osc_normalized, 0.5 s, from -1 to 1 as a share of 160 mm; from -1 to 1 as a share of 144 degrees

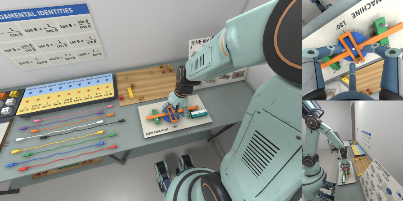R 317 9 66, -1 9 -100, 85 53 4, 58, tips 0 -37 139, 33 18 139, -32 18 138. Base. Camera 45 193 635, 53 -13 -84, -24 -97 0

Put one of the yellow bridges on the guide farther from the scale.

[0.433, 0.426, 0.113, -0.014, 0.008, -0.131, 0.34, 0.000, 0.024, -0.030, -0.021, -0.011, -0.020, 0.018, -0.009, -0.019, 0.000, 0.000, 0.000]
